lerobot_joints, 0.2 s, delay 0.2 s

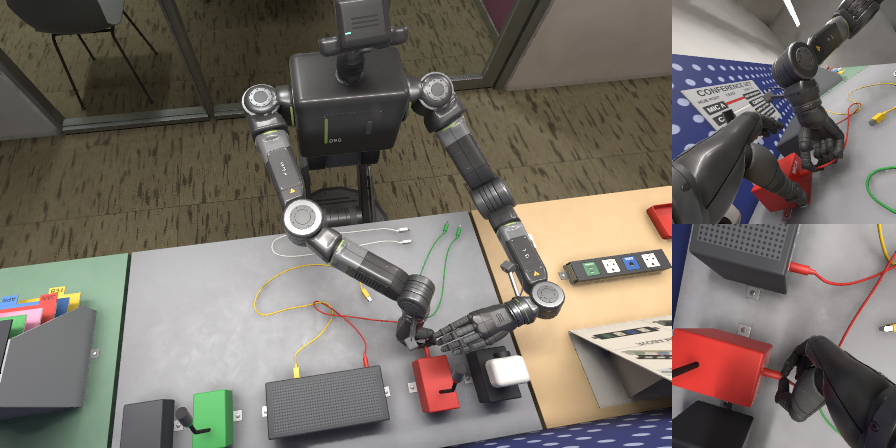R joints 86 -9 -89 44 -107 70 -14, 638 130 852, 43 65 -63, -8 -66 -74, 0, tips 17 37 106, 19 53 108, 7 45 62, -10 43 56, -22 42 51. L joints 63 28 -28 51 -68 79 104, 626 173 943, 15 -62 -77, -16 76 -63, 96, tips 15 12 123, 21 -106 124, 4 -106 125, -13 -107 122, -28 -104 102. Torso joints 245. Base. Camera 743 -143 1851, -44 8 -90, 14 99 2
{"right_j1.pos": 86.5, "right_j2.pos": -8.9, "right_j3.pos": -89.1, "right_j4.pos": 44.2, "right_j5.pos": -107.4, "right_j6.pos": 69.9, "right_j7.pos": -13.5, "right_grip.pos": 0, "right_thumb_x.pos": 16.7, "right_thumb_y.pos": 37.2, "right_thumb_z.pos": 106.1, "right_index_x.pos": 18.9, "right_index_y.pos": 52.9, "right_index_z.pos": 107.7, "right_middle_x.pos": 6.7, "right_middle_y.pos": 45.5, "right_middle_z.pos": 62.4, "right_ring_x.pos": -9.9, "right_ring_y.pos": 43.1, "right_ring_z.pos": 55.9, "right_little_x.pos": -21.7, "right_little_y.pos": 41.8, "right_little_z.pos": 51.3, "left_j1.pos": 63.4, "left_j2.pos": 27.8, "left_j3.pos": -27.9, "left_j4.pos": 50.6, "left_j5.pos": -67.7, "left_j6.pos": 79.4, "left_j7.pos": 103.9, "left_grip.pos": 100, "left_thumb_x.pos": 15.0, "left_thumb_y.pos": 12.0, "left_thumb_z.pos": 123.1, "left_index_x.pos": 21.1, "left_index_y.pos": -105.7, "left_index_z.pos": 124.2, "left_middle_x.pos": 4.0, "left_middle_y.pos": -106.3, "left_middle_z.pos": 125.3, "left_ring_x.pos": -12.5, "left_ring_y.pos": -106.9, "left_ring_z.pos": 121.6, "left_little_x.pos": -28.1, "left_little_y.pos": -104.4, "left_little_z.pos": 102.2, "t1.pos": 244.8, "forward.pos": 0.0, "left.pos": 0.0, "turn_left.pos": 0.0}

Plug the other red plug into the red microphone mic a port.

{"right_j1.pos": 86.7, "right_j2.pos": -8.2, "right_j3.pos": -89.3, "right_j4.pos": 46.0, "right_j5.pos": -107.8, "right_j6.pos": 70.3, "right_j7.pos": -12.3, "right_grip.pos": 0, "right_thumb_x.pos": 19.0, "right_thumb_y.pos": 47.9, "right_thumb_z.pos": 100.2, "right_index_x.pos": 20.9, "right_index_y.pos": 43.8, "right_index_z.pos": 101.9, "right_middle_x.pos": 6.7, "right_middle_y.pos": 44.5, "right_middle_z.pos": 63.4, "right_ring_x.pos": -9.9, "right_ring_y.pos": 43.1, "right_ring_z.pos": 56.9, "right_little_x.pos": -21.4, "right_little_y.pos": 41.7, "right_little_z.pos": 51.3, "left_j1.pos": 63.1, "left_j2.pos": 28.1, "left_j3.pos": -27.8, "left_j4.pos": 51.4, "left_j5.pos": -67.7, "left_j6.pos": 79.2, "left_j7.pos": 104.3, "left_grip.pos": 100, "left_thumb_x.pos": 15.1, "left_thumb_y.pos": 12.0, "left_thumb_z.pos": 123.1, "left_index_x.pos": 21.1, "left_index_y.pos": -105.6, "left_index_z.pos": 124.2, "left_middle_x.pos": 4.0, "left_middle_y.pos": -106.2, "left_middle_z.pos": 125.3, "left_ring_x.pos": -12.5, "left_ring_y.pos": -106.9, "left_ring_z.pos": 121.5, "left_little_x.pos": -28.1, "left_little_y.pos": -104.4, "left_little_z.pos": 102.2, "t1.pos": 244.8, "forward.pos": 0.3, "left.pos": 0.0, "turn_left.pos": 0.0}
